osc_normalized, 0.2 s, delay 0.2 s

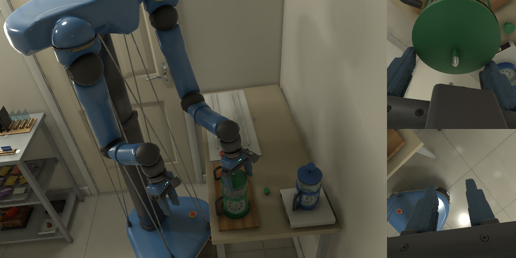R 401 -300 216, 28 -8 -96, 7 -99 10, 39. L 548 -74 197, 18 -5 -98, 27 96 0, 94. Base. Camera 945 -795 1136, -48 61 -63, 83 54 -12

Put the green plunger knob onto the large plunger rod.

[0.000, 0.000, 0.000, 0.000, 0.000, 0.000, 0.16, 0.027, 0.060, 0.053, -0.059, 0.021, 0.231, -1.00, 0.000, 0.000, 0.000]
